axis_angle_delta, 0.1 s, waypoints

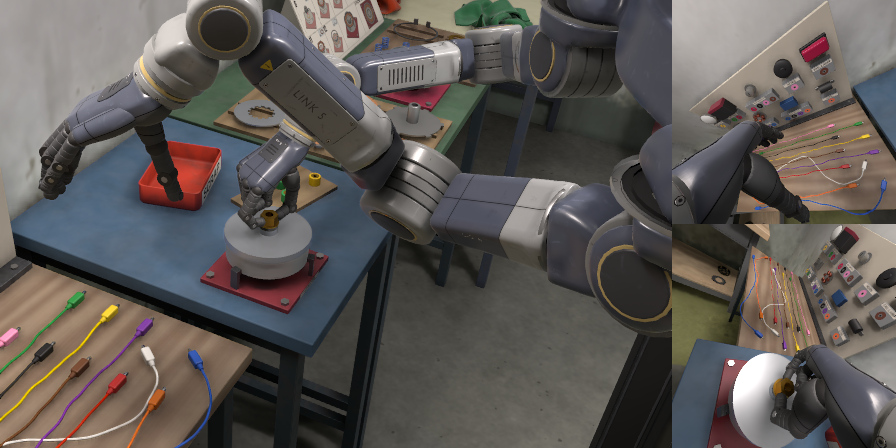R 467 -230 94, 0 0 -100, 73 68 -1, 9, tips 18 29 107, 19 63 108, 6 44 67, -10 40 60, -21 40 54. L 590 67 337, 0 0 -100, -100 0 0, 96, tips 15 12 123, 21 -106 124, 4 -106 125, -13 -107 122, -28 -104 102. Base. Camera 351 742 803, 1 -81 -58, -99 -8 9

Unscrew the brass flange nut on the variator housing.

right position: 0.0 -0.1 0.0; rotation: 0.02 -0.01 1.00 21.5; gripper: 0.0; thumb: 0.2 2.2 -1.3; index: 0.4 -2.4 -1.5; middle: 0.0 0.0 -0.3; ring: 0.0 0.1 -0.2; little: 0.0 0.1 -0.2
left position: 0.0 0.0 0.0; rotation: -0.37 -0.93 0.06 0.1
base: 0.0 0.0 0.0
